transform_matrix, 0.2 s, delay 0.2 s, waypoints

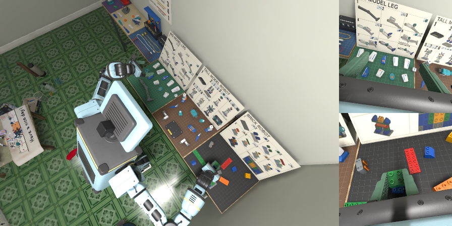R 569 -501 81, 76 7 -64, 10 -100 1, 30. L 555 301 322, 82 -1 -58, -1 -100 0, 110. Base. Camera 313 -361 1223, 18 30 -94, 81 -58 -4
right matrix: 0.640 0.096 0.762 0.569 0.067 -0.995 0.069 -0.501 0.765 0.007 -0.643 0.081; gripper: 0.030
left matrix: 0.576 -0.009 0.818 0.555 -0.002 -1.000 -0.010 0.301 0.818 0.004 -0.576 0.322; gripper: 0.110
base: 0.000 0.000 0.000

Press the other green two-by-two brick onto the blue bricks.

right matrix: 0.642 -0.035 0.766 0.482 -0.021 -0.999 -0.028 -0.514 0.766 0.002 -0.643 0.087; gripper: 0.000
left matrix: 0.573 -0.010 0.819 0.555 -0.002 -1.000 -0.010 0.300 0.819 0.004 -0.573 0.322
